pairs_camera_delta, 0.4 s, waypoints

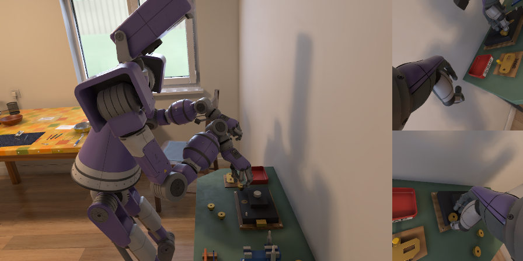R 172 196 1095, 6 92 39, 71 24 -66, 31, tips 15 24 124, 24 70 125, 6 70 125, -10 40 66. L 180 49 1320, 39 83 39, -76 5 65, 9, tips 17 -30 106, 18 -64 107, 6 -44 74, -10 -40 66. Base. Camera 686, -6 -92 -38

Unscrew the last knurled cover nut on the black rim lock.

R: position x=+1 y=+17 z=+7 rotation rx=-0.2 ry=+1.3 rz=+0.3 grip=-13 thumb thumb_x=+0 thumb_y=+6 thumb_z=+0 index index_x=+0 index_y=-7 index_z=+0 middle middle_x=+0 middle_y=-7 middle_z=+0 ring ring_x=+0 ring_y=+0 ring_z=+0 | L: position x=+0 y=+0 z=-1 grip=+1 thumb thumb_x=+0 thumb_y=+0 thumb_z=+0 index index_x=+0 index_y=+0 index_z=+0 middle middle_x=+0 middle_y=+0 middle_z=+0 ring ring_x=+0 ring_y=+0 ring_z=+0 | base forward=+0 left=+0 turn_left=+0.0
